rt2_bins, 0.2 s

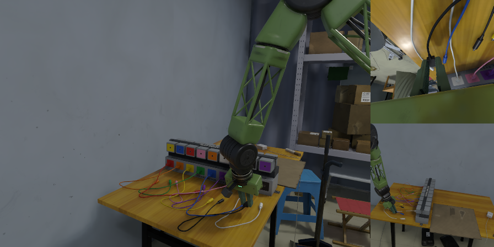R 697 -43 38, -4 -41 -91, 100 -9 0, 16. Base. Camera 457 751 472, 53 -83 -18, -84 -54 1

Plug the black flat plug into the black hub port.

0 127 96 129 129 128 133 234 128 128 128
